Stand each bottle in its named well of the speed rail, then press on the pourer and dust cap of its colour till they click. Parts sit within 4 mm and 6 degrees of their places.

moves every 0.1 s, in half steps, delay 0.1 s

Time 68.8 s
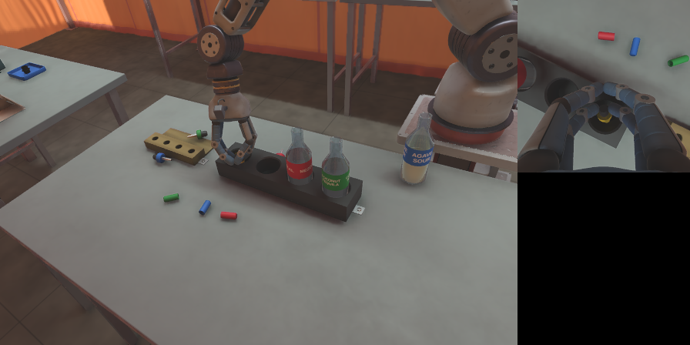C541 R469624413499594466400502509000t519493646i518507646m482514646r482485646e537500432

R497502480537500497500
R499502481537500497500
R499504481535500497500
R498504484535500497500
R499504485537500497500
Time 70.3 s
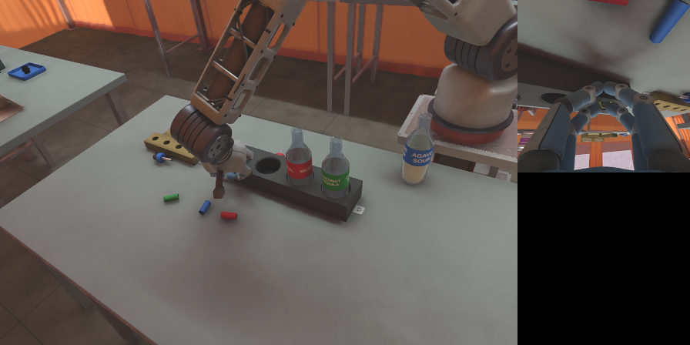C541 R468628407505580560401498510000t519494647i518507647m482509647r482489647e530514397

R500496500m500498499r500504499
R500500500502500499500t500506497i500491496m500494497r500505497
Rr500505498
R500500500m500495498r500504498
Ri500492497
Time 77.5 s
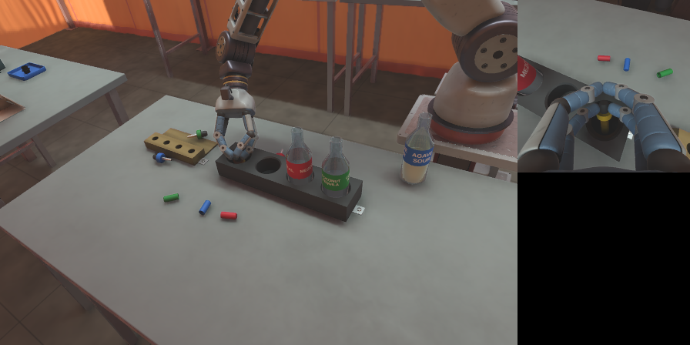C541 R469623416491566425401500512000t519493646i518506646m482514646r482486646e530509449

R500496504474500503500
R501496502482500503500
R501498502490500502500
hold
hold
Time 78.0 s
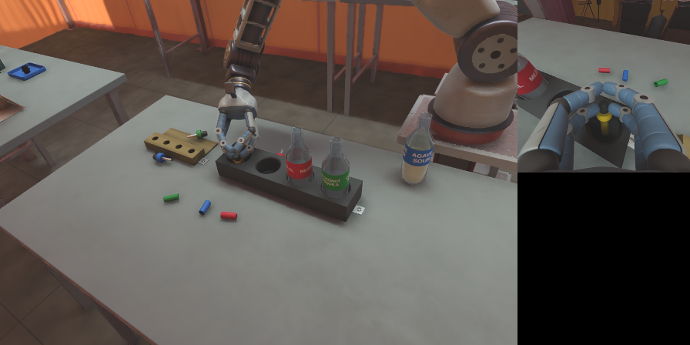C541 R469622416490552415401500512000t519493646i518506646m482514646r482486646e528513454

hold
hold
hold
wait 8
R501502504492500501500
R500502506482500503500
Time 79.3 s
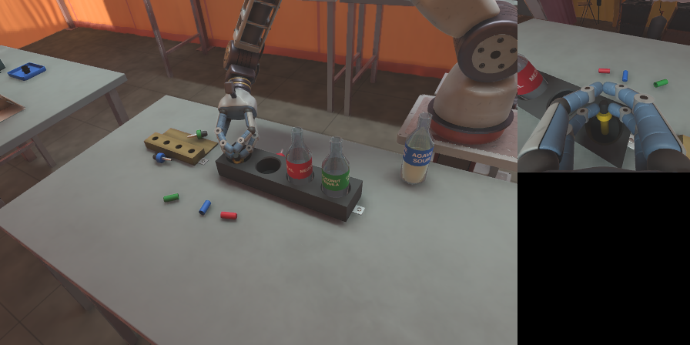C541 R469622416490552415401500512000t519493646i518506646m482514646r482486646e528513454

R500502506477500502500
R500500506479500501500
R501500502494498500500
R499500496510500498500
R499500492518500497500
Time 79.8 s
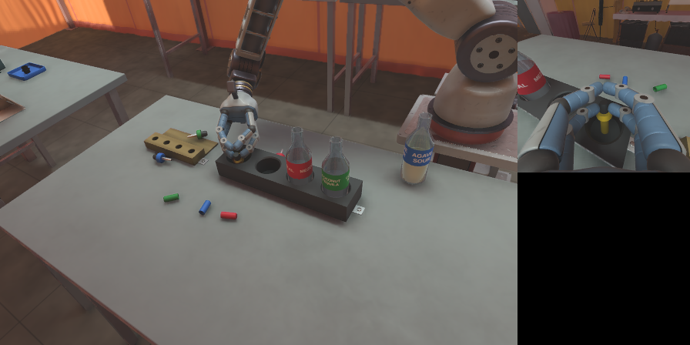C541 R469622417490542410401500511000t519493646i518506646m482514646r482486646e525517457

R500500494518500497500
R500500496513500500500t500499500i500501499m500498499r500502499
Rt500493501i500508500m500502500r500498500
Rt500489501i500512501m500505500r500495500
Ri500511501m500505500
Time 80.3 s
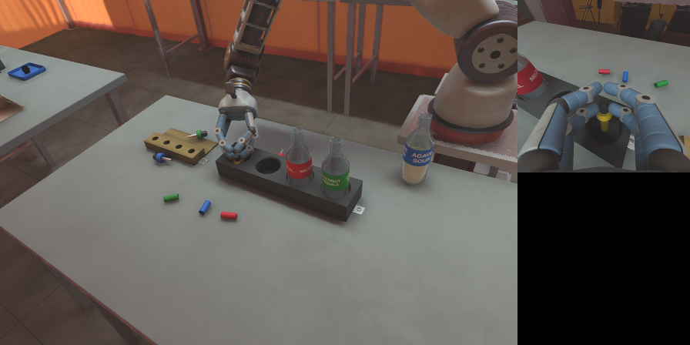C541 R469622416490550414401500512004t519489646i518509646m482515646r482485646e527514454

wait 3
Ri500501500
hold
hold
R499502496502500499500
R500502494504498500500t500502500i500499500m500499500r500501500
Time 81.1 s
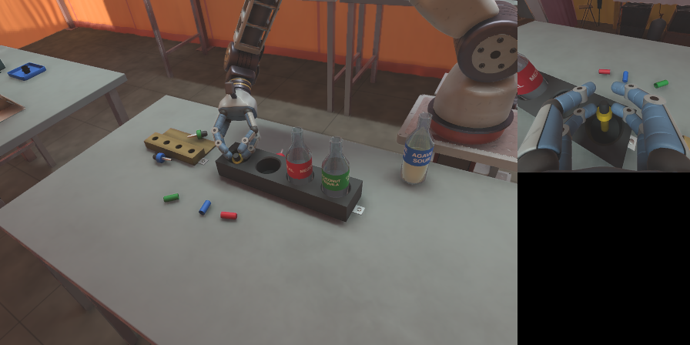C541 R469622416490550414401500512021t519482647i518519646m482519646r482481646e527514454

R500502496504498500500t500505500i500495500m500496500r500504500
hold
Rt500505500i500495500m500496500r500504500
Rt500505500i500495500m500496500r500504500
Rt500505500i500495500m500496500r500505500
